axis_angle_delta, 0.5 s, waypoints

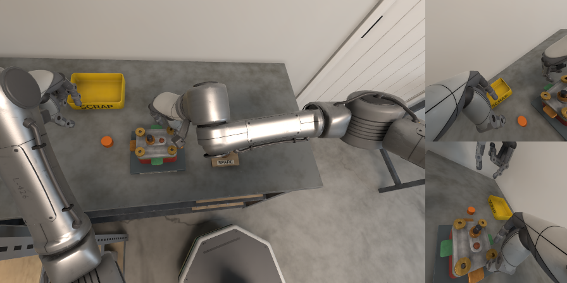R 611 164 958, -1 0 -100, 82 57 -1, 27, tips 13 16 135, 16 73 135, 7 47 80, -11 44 71. L 655 364 1047, -2 -11 -99, -94 33 -2, 23, tips 14 -23 134, 16 -78 135, 7 -47 80, -11 -44 71. Base. Camera 329 207 1506, 33 -26 -91, -33 -93 15

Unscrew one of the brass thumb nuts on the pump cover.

right position: -1.3 -1.0 -0.1; rotation: 0.54 -0.66 0.53 0.3; gripper: 1.5; thumb: 0.2 1.2 -0.1; index: 0.0 0.1 0.0; middle: 0.0 0.0 -0.1; ring: 0.0 0.0 -0.1
left position: 0.2 -0.1 0.0; rotation: 0.49 0.87 -0.07 0.1; gripper: 2.4; thumb: 0.0 0.0 0.0; index: 0.0 0.0 0.0; middle: 0.0 0.0 0.1; ring: 0.0 -0.1 0.0
base: 0.1 0.0 -0.1
